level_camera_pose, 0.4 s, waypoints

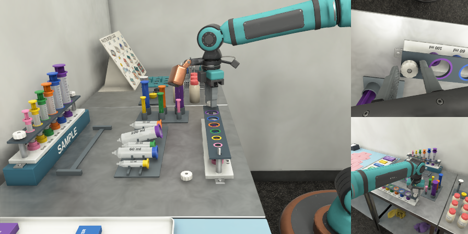R 113 347 1035, 0 100 0, 30 0 -95, 38. Camera 430, -1 36 93, 100 4 0
R528587509500600500530500405038

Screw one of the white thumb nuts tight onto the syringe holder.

R528587509500600500596500472038
